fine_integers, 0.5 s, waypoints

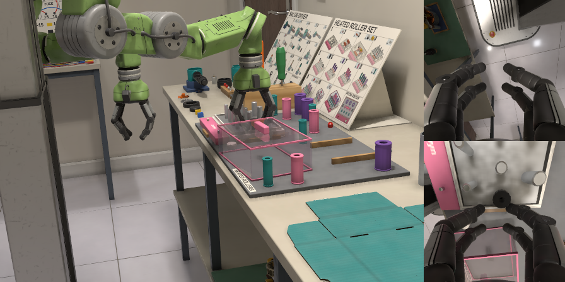R 439 66 841, 0 0 -100, 100 -1 0, 31, tips 18 -21 147, 18 25 147, -18 22 147, -18 -22 146. L 140 182 818, 0 0 -100, -97 26 0, 26, tips 18 21 146, 18 -21 147, -18 -21 146, -18 21 147. Base. Camera 51 -1343 1245, 18 94 -29, 98 -21 -6
43897,6581,84103,22296,22101,22,3090,1825,-2145,14666,1842,2544,14716,-1842,2161,14693,-1842,-2190,14614,13985,18229,81762,19148,-24900,25,2573,1845,2080,14621,1842,-2093,14651,-1842,-2088,14646,-1842,2077,14669,0,0,0

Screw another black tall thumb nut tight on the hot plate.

45535,8227,84153,20064,24160,-45,2884,1826,-2274,14650,1842,2137,14668,-1842,2261,14643,-1842,-2106,14606,14036,18290,81743,19145,-24882,30,2571,1845,2061,14635,1842,-2073,14653,-1842,-2081,14626,-1842,1931,14570,-54,-26,-3
